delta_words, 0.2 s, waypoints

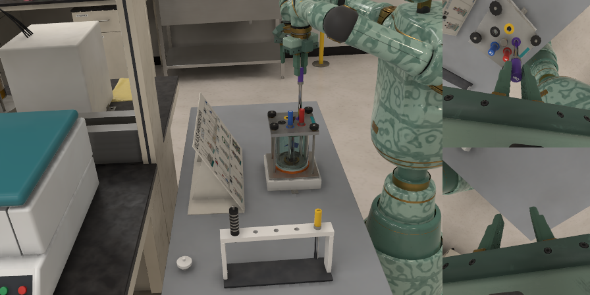R 228 641 1768, 0 100 0, -88 0 48, 44. L 229 580 1493, 1 100 -1, 87 -1 50, 17. Base. Camera 982, -3 50 87, 100 6 0

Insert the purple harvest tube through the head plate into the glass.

R right 0 L right 1 down 25 tipaway 0 close 17 B500500500
